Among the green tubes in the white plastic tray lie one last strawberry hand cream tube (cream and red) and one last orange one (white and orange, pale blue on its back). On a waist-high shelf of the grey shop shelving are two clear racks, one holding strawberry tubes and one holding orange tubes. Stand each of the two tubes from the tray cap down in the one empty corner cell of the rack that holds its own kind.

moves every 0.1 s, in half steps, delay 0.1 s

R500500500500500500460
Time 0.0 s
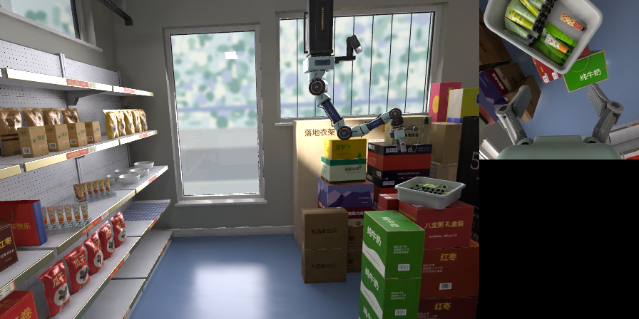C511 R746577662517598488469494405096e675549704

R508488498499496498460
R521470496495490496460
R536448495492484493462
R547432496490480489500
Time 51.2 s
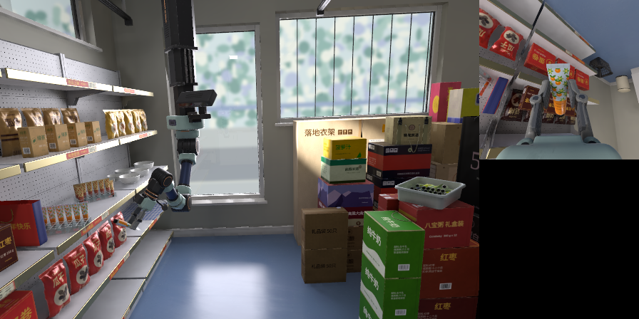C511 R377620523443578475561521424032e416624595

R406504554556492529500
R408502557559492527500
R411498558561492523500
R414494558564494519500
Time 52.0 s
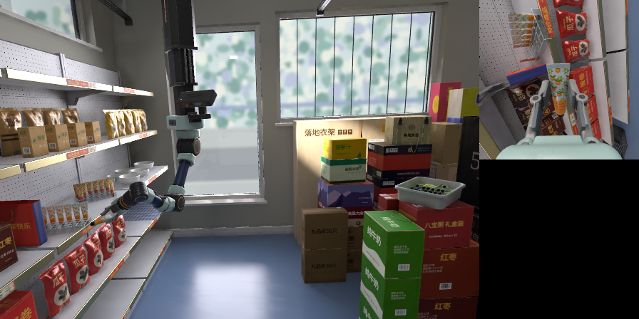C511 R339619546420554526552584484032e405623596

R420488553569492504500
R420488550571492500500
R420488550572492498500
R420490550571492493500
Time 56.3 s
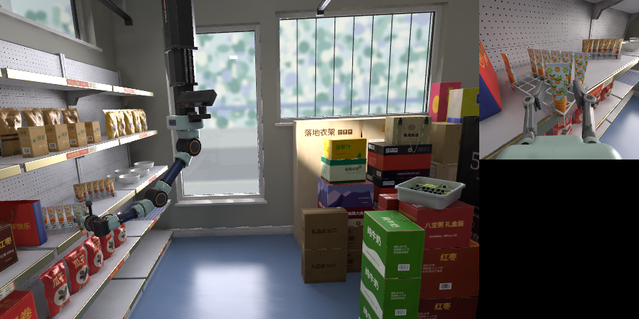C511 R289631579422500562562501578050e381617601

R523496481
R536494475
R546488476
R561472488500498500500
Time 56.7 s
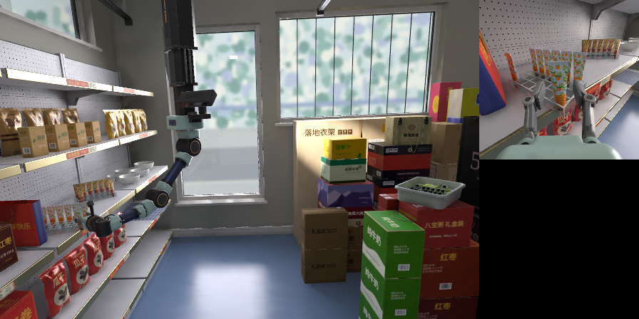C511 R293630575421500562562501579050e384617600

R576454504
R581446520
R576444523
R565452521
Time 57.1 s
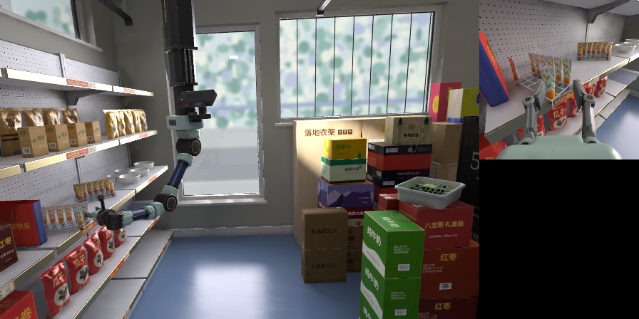C511 R310620576420501560560501580050e396628607

R546466514501504502500
R521482508
hold
hold
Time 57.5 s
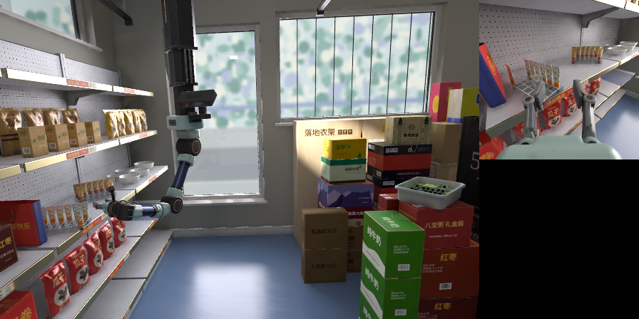C511 R319614578421501561561501579050e399630609

hold
hold
hold
hold
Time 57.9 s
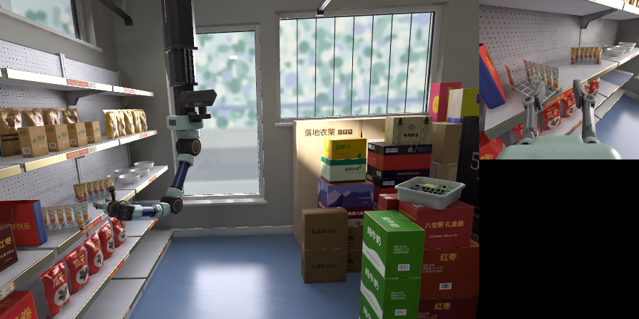C511 R319614578421500562562501579050e399630609

hold
hold
hold
hold
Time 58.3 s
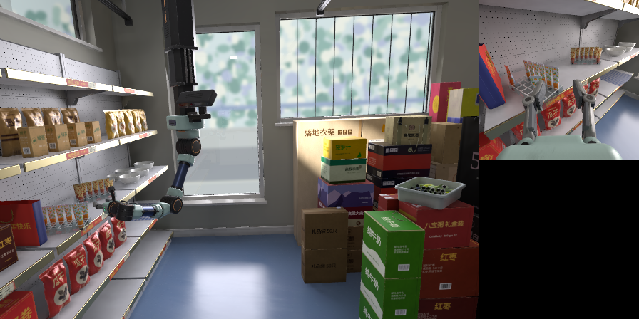C511 R319614578421500562562501579050e399630609

hold
hold
hold
hold
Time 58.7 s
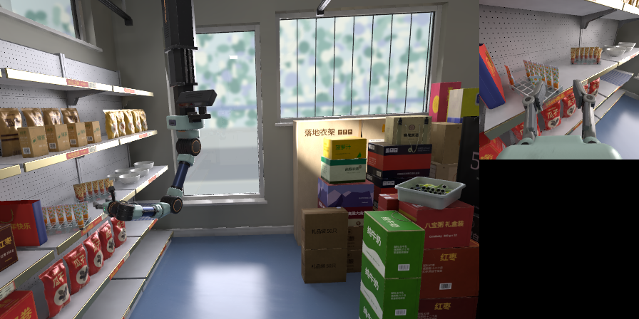C511 R319614578421500562562501579050e399630609

done
